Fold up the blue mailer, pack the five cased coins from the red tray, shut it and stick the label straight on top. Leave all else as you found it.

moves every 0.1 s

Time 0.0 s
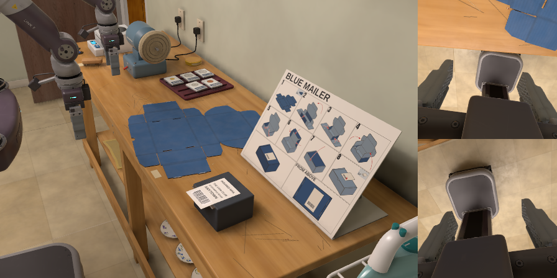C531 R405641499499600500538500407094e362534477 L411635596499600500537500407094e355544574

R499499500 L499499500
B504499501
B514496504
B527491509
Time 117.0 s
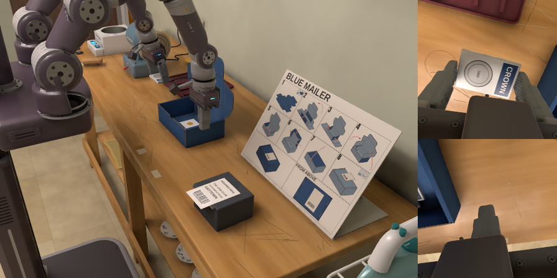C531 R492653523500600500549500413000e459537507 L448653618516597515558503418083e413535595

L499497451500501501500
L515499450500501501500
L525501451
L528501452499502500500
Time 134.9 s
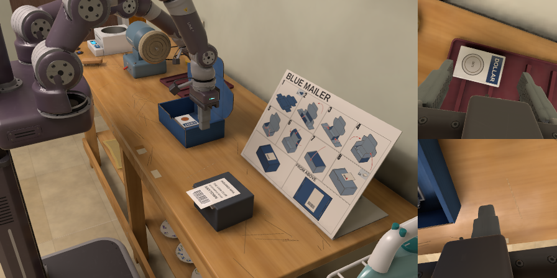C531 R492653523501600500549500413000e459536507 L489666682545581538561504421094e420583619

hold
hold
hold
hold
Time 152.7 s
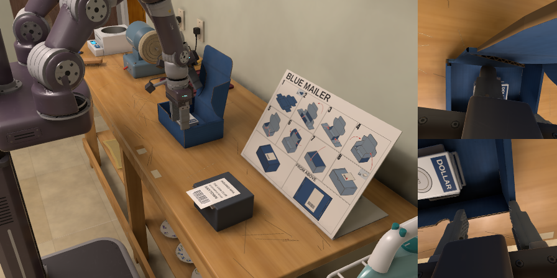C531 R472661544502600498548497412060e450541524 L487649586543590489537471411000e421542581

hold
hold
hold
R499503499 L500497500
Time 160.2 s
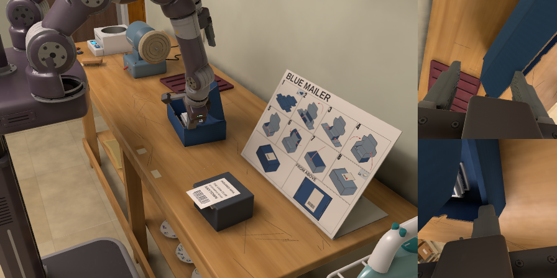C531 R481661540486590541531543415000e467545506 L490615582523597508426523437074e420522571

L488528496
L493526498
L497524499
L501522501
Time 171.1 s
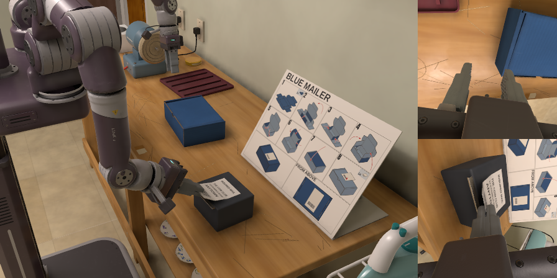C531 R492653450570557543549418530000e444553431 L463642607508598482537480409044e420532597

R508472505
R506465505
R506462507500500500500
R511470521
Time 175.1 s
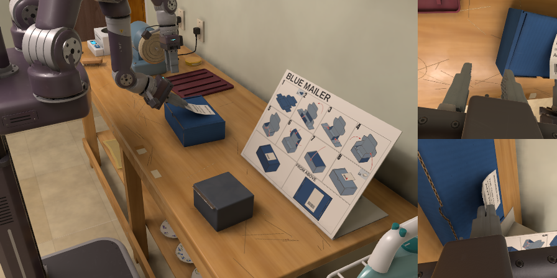C531 R475653561576557531553418522000e428551535 L462642607508598481537480409044e419531596

R494514497
R496512497
R497507498
hold
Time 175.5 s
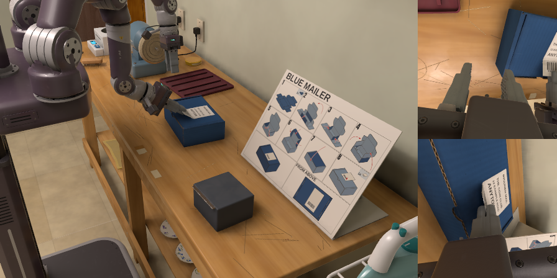C531 R474658560576557531553418522000e428556537 L463642607508598481537480409044e419531596

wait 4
R499499498
hold
hold
hold
R499499499500500500516
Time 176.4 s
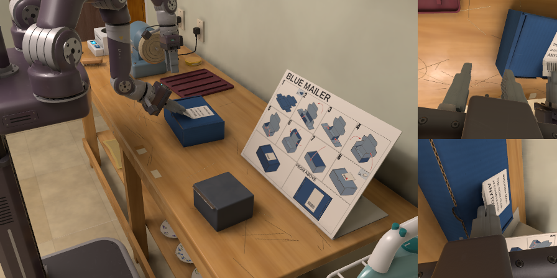C531 R474658560576557531553418522000e428556537 L462642607508598481537480409044e419531597

hold
hold
hold
R497498498
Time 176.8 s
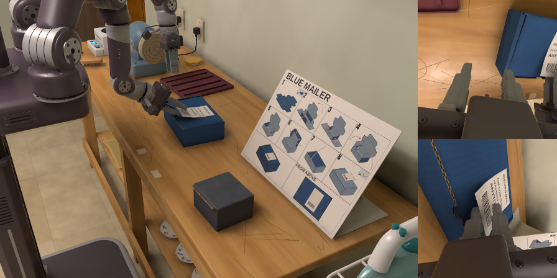C531 R474658560576557531553418522016e428556537 L462642607508598481537480409044e419531596

R493497496
R490496495
R488496495
R493488490
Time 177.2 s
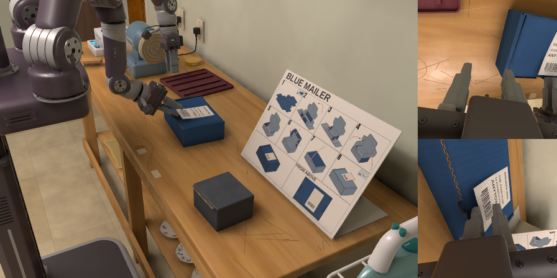C531 R470656558576558531553418522016e425555537 L462642607508598481537480409044e419531597

R504474481
R515469472500500500540
R522473466500501500540
R527480463500501500540 L507501490501500500500
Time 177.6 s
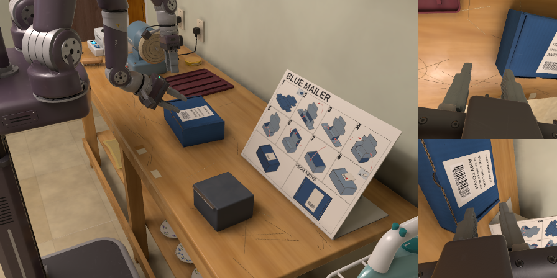C531 R475646548576558531553418522049e430544528 L462642607508598481537480409044e419531597

R531487463500500500511 L520505476503500501500
R532492462 L530509465505500502500
R533493461 L533510461505500502500
R532493462 L532509460505500501500
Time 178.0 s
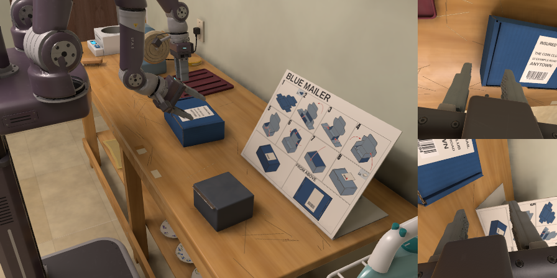C531 R489642533575558531554419522060e444539513 L474645595505599487537486408044e427536587

R531492462500501499500 L531509461505500501500
R524493471 L531510461505500502500
R511496486 L530512462505500502500
L527518463505500501500
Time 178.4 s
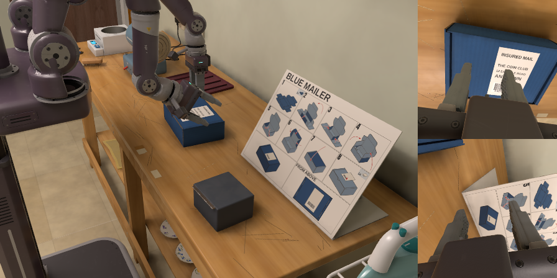C531 R499640521575558531553418522060e451538501 L487650578501600495537495407044e435546574

L521526466505500501500
L513524474504500500500
L505512487
L500502497500500499500
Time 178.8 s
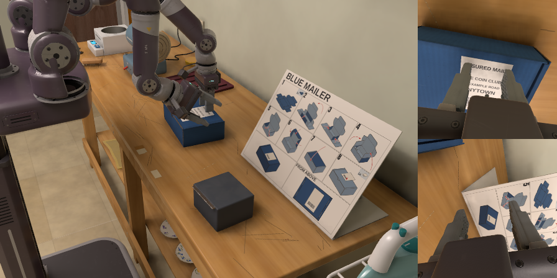C531 R499640521576558531553418522060e451538501 L494659567500600501538501407044e439558566

hold
hold
hold
hold
R499499501 L499499500
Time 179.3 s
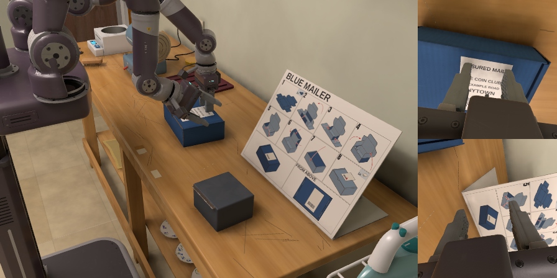C531 R499640521576558531553418522060e451538501 L494659567500600501538501407044e439558566

hold
hold
hold
L499502500
L500506500
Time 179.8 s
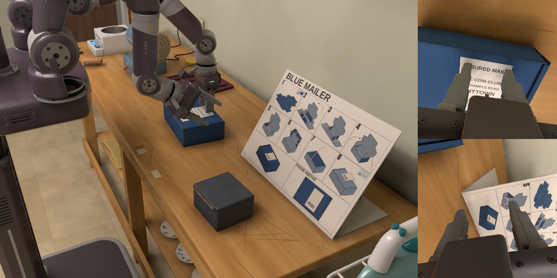C531 R499639521576558531553418522060e451538501 L494660567500600501538501407044e439558566

L500508500
L500507499
L499506499
L498507500
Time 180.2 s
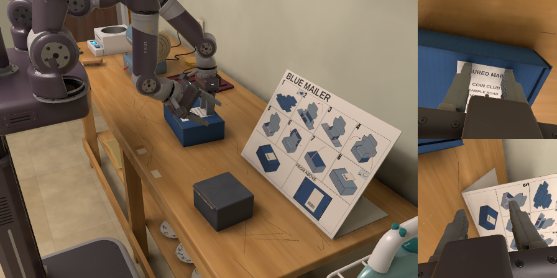C531 R499639521576557531553418522060e451538501 L494662567501600501538500407044e440560566

hold
L498506500
L498501500
L495495499
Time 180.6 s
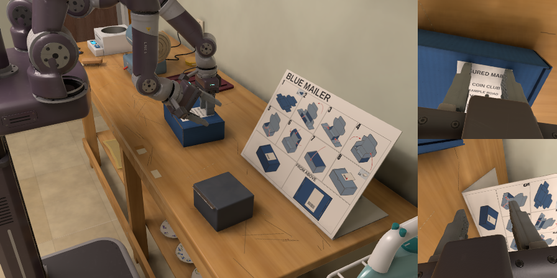C531 R499640521576558531553418522060e451538501 L494662567501600501538500407044e440561566

L481494493
L468496487
L473501490
L488505496
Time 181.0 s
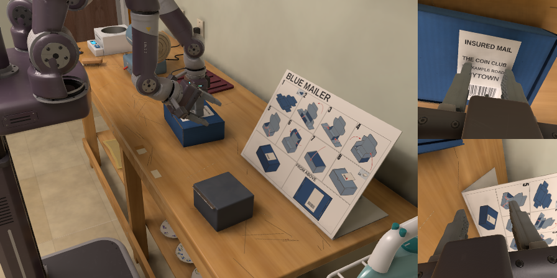C531 R499639521576557531553418522060e451538501 L485661563501600501538501407044e438552563

L498507501
L500507501
hold
L499505501
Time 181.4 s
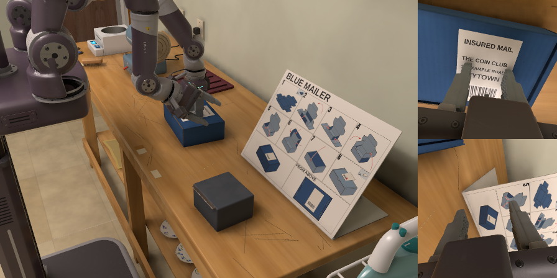C531 R498639521576557531553418522060e451538501 L485662563501600501538500407044e438553563

L499500501
L496494500
L482493494
L468496487
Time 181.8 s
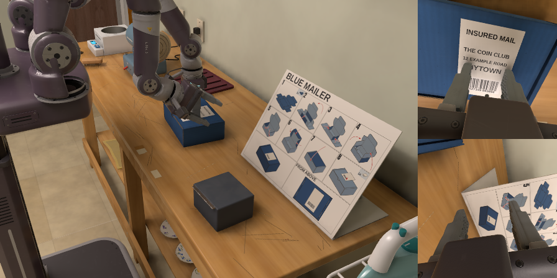C531 R499640521576558531553418522060e451538501 L481661562500600501538500407044e437550563

L474501490
L489505496
L498507500
L500507501
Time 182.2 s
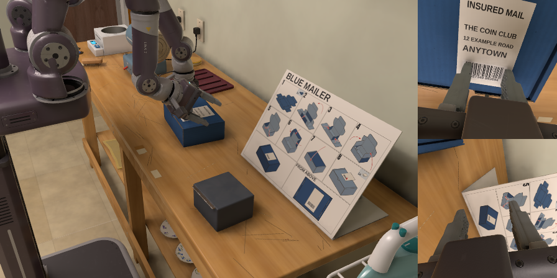C531 R499639521576558531553418522060e451538501 L476662559500600501537500407044e436548561

L500505501
hold
hold
hold
R500483497500500500534 L499495501
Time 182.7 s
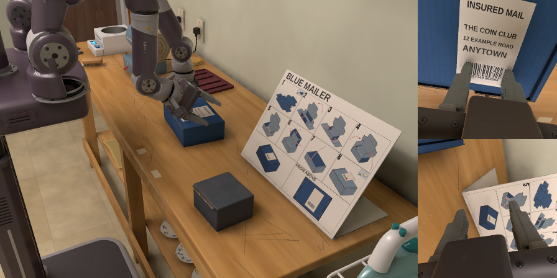C531 R499639521576557531553418522060e451538501 L476662559501600501538500407044e436548561

R499467494 L499484502
R498460492 L496466507
R497459491 L491455514500500500540
R498459491 L489454523500500500540
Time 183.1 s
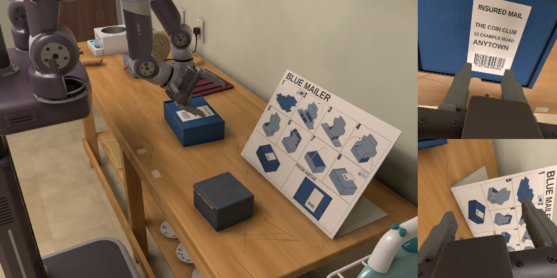C531 R499627518576558531553418522094e442524495 L475653562501600501538500407044e431538563

R499462492e479470487 L487459531500500501540e491482510
R500476495 L486467539500500501514e482475522
R500492499 L484474544
L483478547
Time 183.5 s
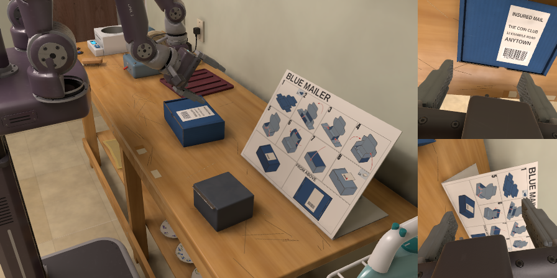C531 R498615516576558531553418522094e436515491 L470637576500600500538500407094e423526572

L483479547
L482479547
L483480544
L489487527
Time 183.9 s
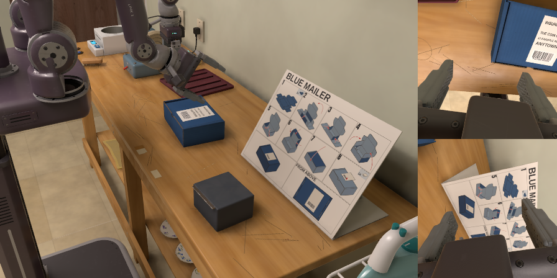C531 R498615516576558531553418522094e436515491 L463628597500600500538500407094e416521582

L496495510
hold
hold
hold
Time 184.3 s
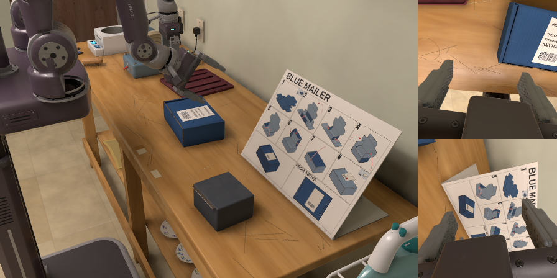C531 R498615516576558531553418522094e436515491 L462627600500600500538500407094e415520583

hold
L498499500
hold
hold
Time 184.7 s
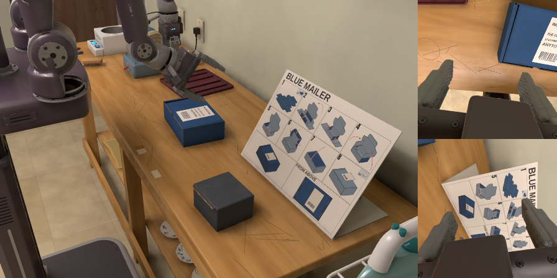C531 R498615516576558531553418522094e436515491 L462627600500600500538500407094e415520583

hold
hold
hold
hold
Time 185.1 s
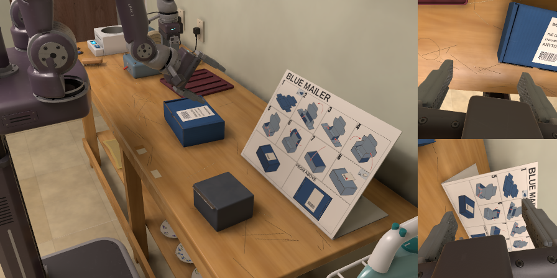C531 R498615516576558531553418522094e436515491 L462627600500600500538500407094e415520583

hold
hold
hold
hold
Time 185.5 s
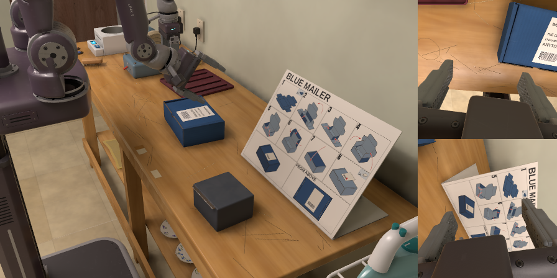C531 R498615516576558531553418522094e436515491 L462627600500600500538500407094e415520583

done
